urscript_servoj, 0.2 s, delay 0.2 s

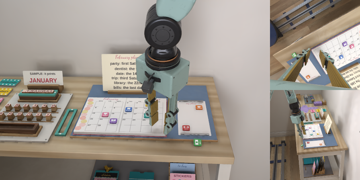R joints -40 44 112 -29 20 -54, 642 445 69, 19 -5 -98, 85 52 14, 44. Torso joints 149. Base. Camera -29 703 622, 83 -22 -52, -29 -96 -5
servoj([-0.7012, 0.7710, 1.9524, -0.5017, 0.3440, -0.9411])
rq_move(191)
set_torso([0.149])
set_base([0.000, 0.000, 0.0000])

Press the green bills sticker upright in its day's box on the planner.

servoj([-0.7367, 0.7430, 2.0903, -0.9870, 0.3193, -0.7114])
set_base([0.000, 0.000, 0.0001])
